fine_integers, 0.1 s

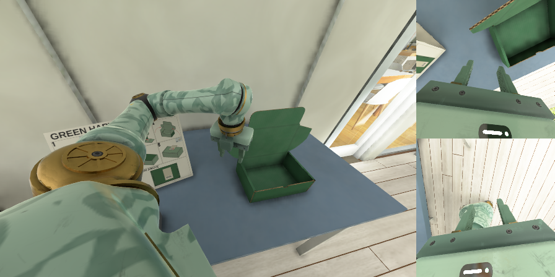R 393 -244 134, 15 1 -99, 0 -100 -1, 50. L 399 288 190, 15 2 -99, 44 -90 5, 54. Base. Head 54 39. Camera 149 70 524, 45 63 -63, 81 -58 0
39266,-24443,13380,-31218,68,-2424,4990,39918,28778,18957,30347,7038,2429,5368,0,0,0,9497,6800

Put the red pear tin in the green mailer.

39308,-24492,13335,-31222,71,-2420,4991,36396,32581,22313,29590,8844,2375,5664,7,-2,1,9491,6800
